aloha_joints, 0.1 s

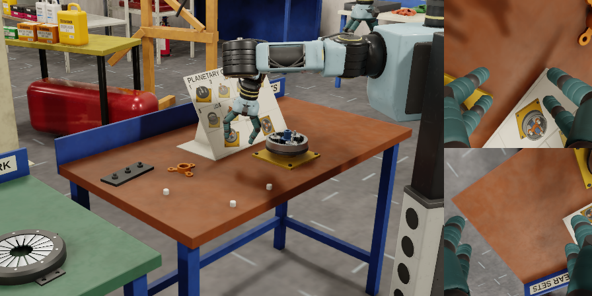R joints 114 11 -104 55 -66 97 132, 564 -79 363, 0 0 -100, 0 100 0, 112, tips 19 -66 131, 19 66 131, -19 66 131, -19 -66 131. L joints 94 82 -113 113 71 -72 -77, 417 412 107, 10 16 -98, 38 91 18, 62, tips 19 39 131, 19 -39 131, -19 -39 131, -19 39 131. Torso joints 741. Base. Camera -1178 924 723, 89 -25 -37, -27 -96 1
[1.639, 1.438, -1.980, 1.976, 1.241, -1.255, -1.352, 0.55, 0.019, 0.039, 0.131, 0.019, -0.039, 0.131, -0.019, -0.039, 0.131, -0.019, 0.039, 0.131, 1.998, 0.199, -1.809, 0.963, -1.145, 1.691, 2.311, 1.00, 0.019, -0.066, 0.131, 0.019, 0.066, 0.131, -0.019, 0.066, 0.131, -0.019, -0.066, 0.131, 0.741, 0.000, 0.000, 0.000]

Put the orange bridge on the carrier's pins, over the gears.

[1.606, 1.484, -1.965, 1.777, 1.377, -1.190, -1.587, 0.56, 0.019, 0.039, 0.131, 0.019, -0.039, 0.131, -0.019, -0.039, 0.131, -0.019, 0.039, 0.132, 1.997, 0.199, -1.809, 0.962, -1.146, 1.692, 2.310, 1.00, 0.019, -0.066, 0.131, 0.019, 0.066, 0.131, -0.019, 0.066, 0.131, -0.019, -0.066, 0.131, 0.741, 0.000, 0.000, 0.000]
